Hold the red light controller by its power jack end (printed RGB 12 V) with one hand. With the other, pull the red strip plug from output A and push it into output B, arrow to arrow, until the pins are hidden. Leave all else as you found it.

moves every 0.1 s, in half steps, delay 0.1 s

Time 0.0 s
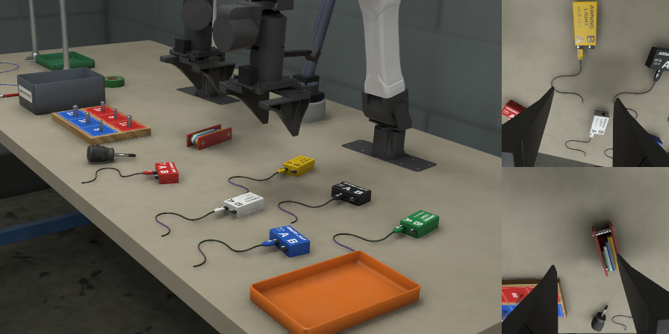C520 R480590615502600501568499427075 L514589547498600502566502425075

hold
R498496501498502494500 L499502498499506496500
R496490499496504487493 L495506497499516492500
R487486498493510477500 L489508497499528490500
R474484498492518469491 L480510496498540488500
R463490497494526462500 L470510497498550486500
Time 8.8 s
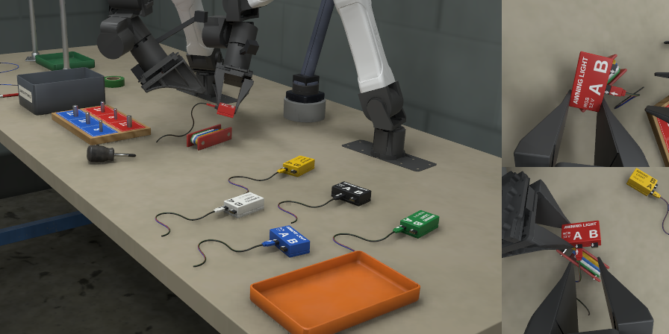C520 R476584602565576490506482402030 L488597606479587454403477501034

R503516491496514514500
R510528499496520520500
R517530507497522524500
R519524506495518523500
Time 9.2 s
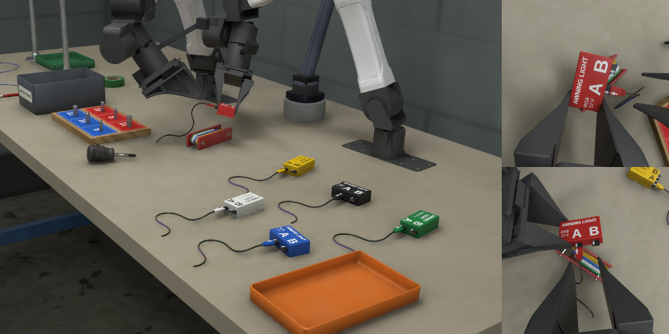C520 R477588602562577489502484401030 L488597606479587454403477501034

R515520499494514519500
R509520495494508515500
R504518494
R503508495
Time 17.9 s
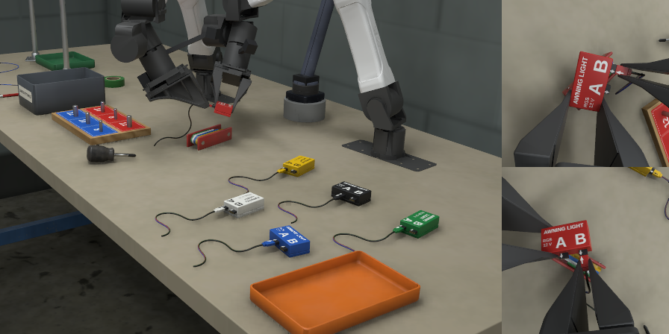C520 R479592598556582487499484401009 L486597606477586455403475501034

hold
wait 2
R506494506502498499500
R495476510499498503500 L496498499499500503500
R481456513497498505500 L496500501
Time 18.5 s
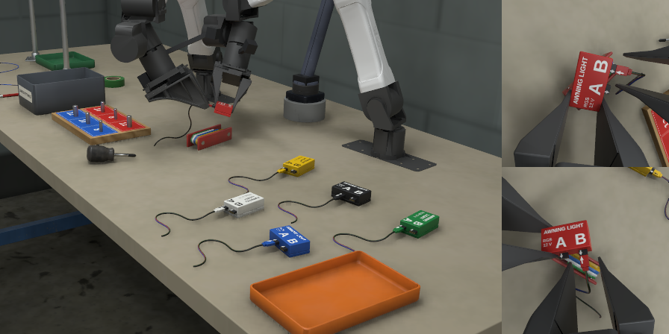C520 R479592598556582487499484401032 L486597606477586455403475501034

R466434519494498508500
R452418526490498509500 L496500499501500502500
R423422542487500511500 L496496495
R400436560485502511500 L494492489501500504500
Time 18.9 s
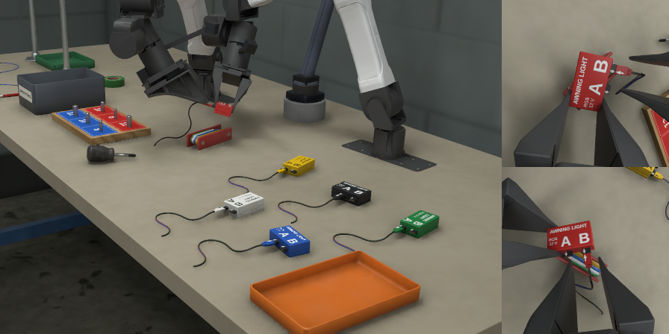C520 R477588599556582487499485401032 L486597607477586455403475502034

R380448571483504514500 L494492487503502503500
R368456572482506514500 L491494480507504502500
R367456569482506516500 L489492453509506503500
R374452560480506517500 L486486425
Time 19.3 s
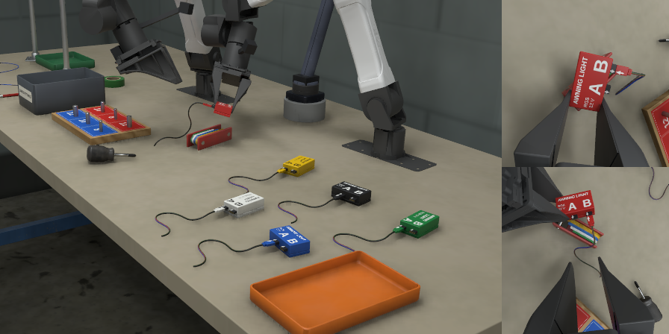C520 R460580605551583477494477403032 L486597606477586455403475502034

R397454546484504516500 L482476394512506505500
R422456532484504516500 L472468376513504506500
R454464519 L457460373514506510500
L441458376512506511500
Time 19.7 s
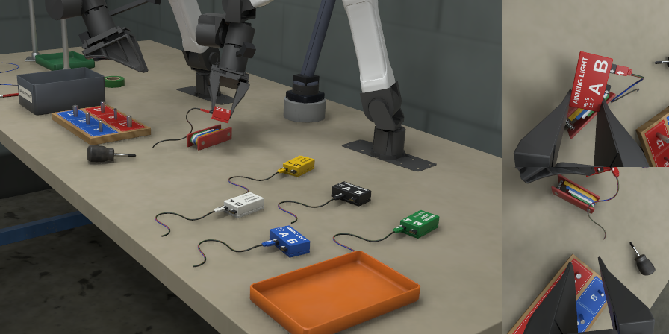C520 R443576611546583468489470405032 L485596592478587457403476499034

L429480386511506501500
L419504398511506490500
L396510412513504487500
L384520422512504486500
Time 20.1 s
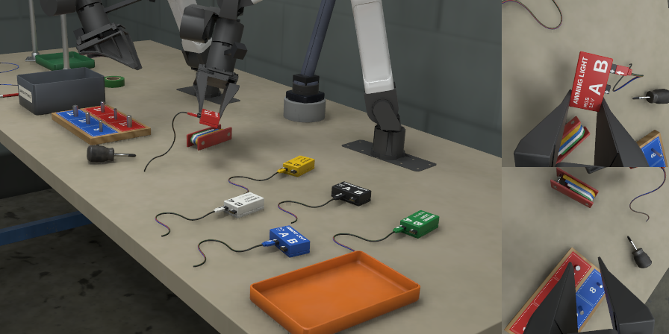C520 R441576612545583467489469406032 L479592572479589459403475494034

L394520427513502483500
L408512429513502483500
L414506431515500482500
L424506434515496482500
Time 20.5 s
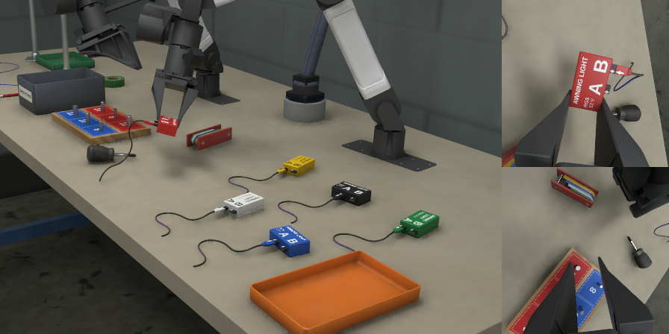C520 R441576613545583467489469406032 L460592560481591462403476491034

L450522449517488480500
L489542468517482475500
L543558503519480467500
L581566530519478462500
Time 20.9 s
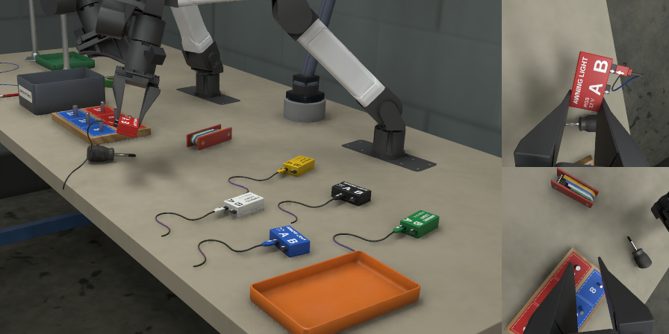C520 R441576613545583467489469406032 L445590550481592465404475485034

L589574542519478467500
L576582540515480474500
L562580535513484481500
L536558528
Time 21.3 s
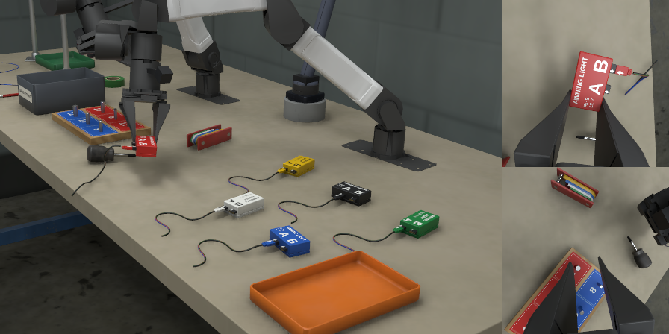C520 R441576613545583467489469406032 L455601552501596470403493476034

L511536522504494507500
L499524517502496512500
L494526515502498508500
L498544513504498501500
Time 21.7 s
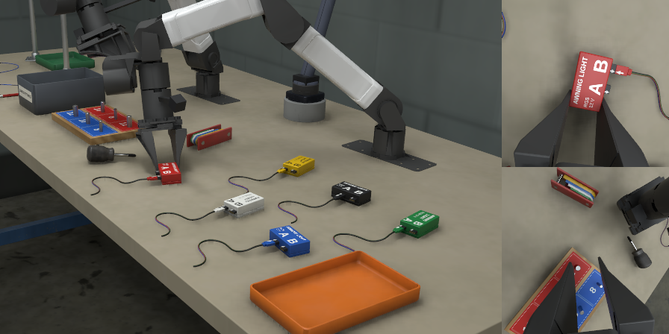C520 R441576613545583467489469406032 L463612554511596473404503472034

L501548515
L500548513
hold
L500546513506500498500
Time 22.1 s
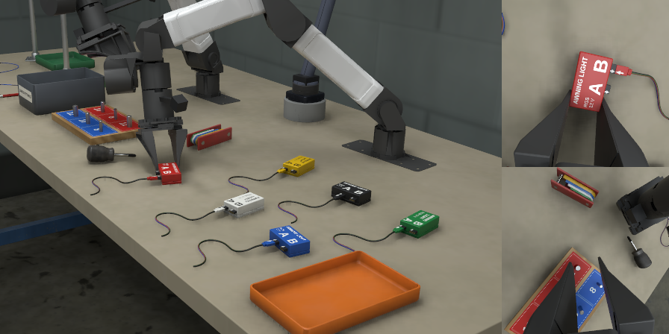C520 R441576613545583467489469406032 L463613554511595472404503472034

hold
L500546513506498498524
hold
hold
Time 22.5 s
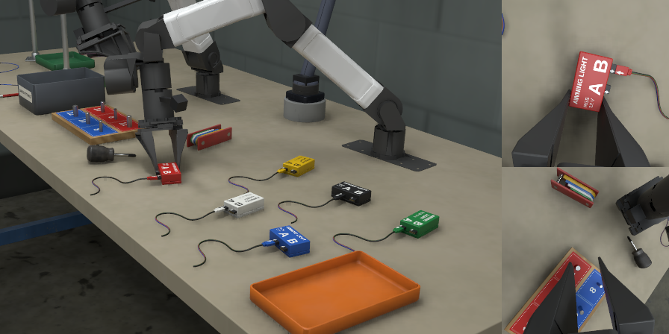C520 R441576613545583467489469406032 L463613554511595472404503472047

hold
L490538508
L489496504500500506500
L490452495496500508500
L491420486494502508500
L494390477493506511500
L498364469492508515500
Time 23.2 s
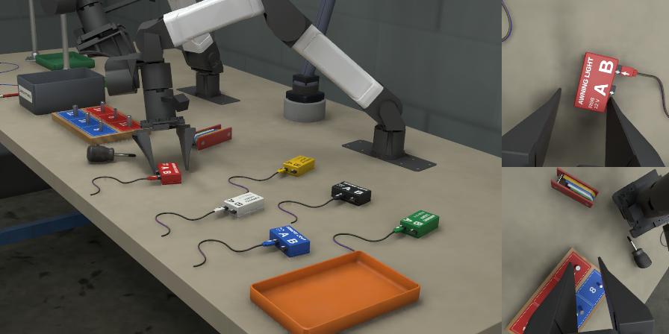C520 R441576613545583467489469406032 L464612554513595471404504472058

L506350467491510518500
L508356466491508518500
L505376469491504518500
L505412475
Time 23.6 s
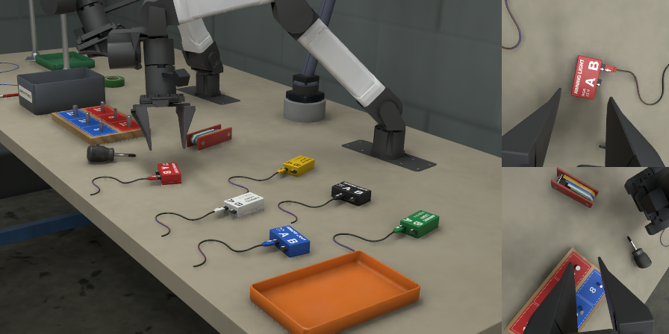C520 R441576613545583467489469406032 L463598552506595470403498474058

hold
L508462487
hold
hold
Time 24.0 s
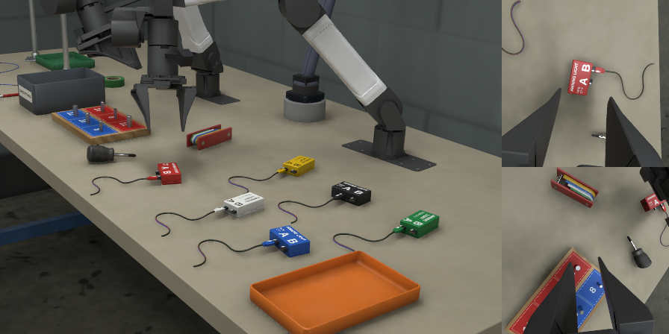C520 R441576613545583467489469406032 L463591550502595469404494474058

hold
hold
hold
hold
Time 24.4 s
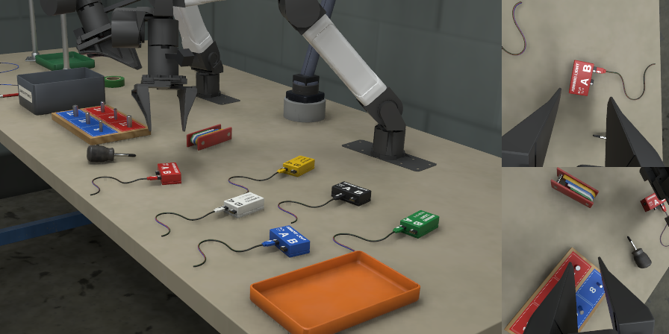C520 R441576613545583467489469406032 L463591551502595469404494474058

hold
hold
hold
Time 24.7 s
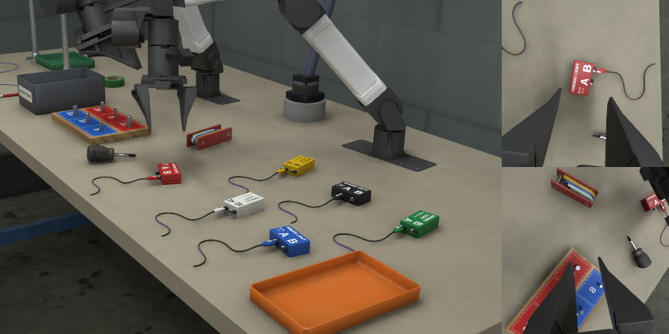C520 R441576613545583467489469406032 L463591550502595469404494474058

hold
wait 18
R496480506496498508500
done
